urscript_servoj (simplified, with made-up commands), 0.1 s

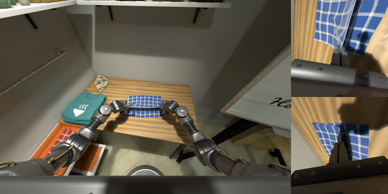R joints 23 8 -21 76 -25 -54 -46, 640 -143 82, 56 21 -80, -82 0 -57, 2. L joints 27 16 -31 76 -30 -49 149, 642 160 83, 56 -21 -80, -82 0 -57, 2. Torso joints 914. Base. Head 0 49. Camera 128 0 808, 66 0 -75, 0 -100 0
right: servoj([0.3978, 0.1439, -0.3706, 1.3227, -0.4335, -0.9486, -0.8039])
right: rq_move(251)
left: servoj([0.4687, 0.2732, -0.5408, 1.3184, -0.5234, -0.8638, 2.5961])
left: rq_move(251)
set_torso([0.914])
set_base([0.000, 0.000, 0.0000])
set_head([0.0003, 0.8517])

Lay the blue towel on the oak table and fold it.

right: servoj([0.3846, 0.1340, -0.3503, 1.2947, -0.4781, -0.9650, -0.7890])
right: rq_move(255)
left: servoj([0.4526, 0.2600, -0.5190, 1.2910, -0.5709, -0.8777, 2.6117])
left: rq_move(255)
